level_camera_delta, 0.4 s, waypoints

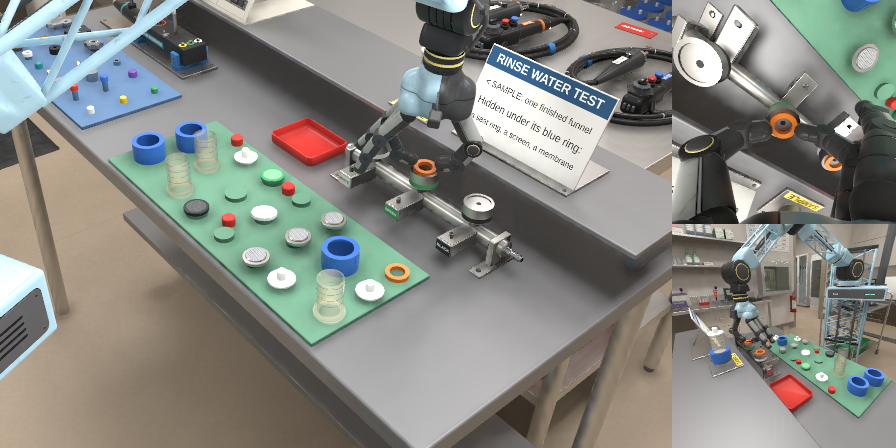R 168 681 1060, -4 100 2, -98 -4 21, 26, tips 0 -27 158, 30 100 174, 0 23 160, -30 109 169. Camera 1626, 2 60 80, 100 -4 0

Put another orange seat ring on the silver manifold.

R501503499500500500485t500503498i500500500m500496498r500501499
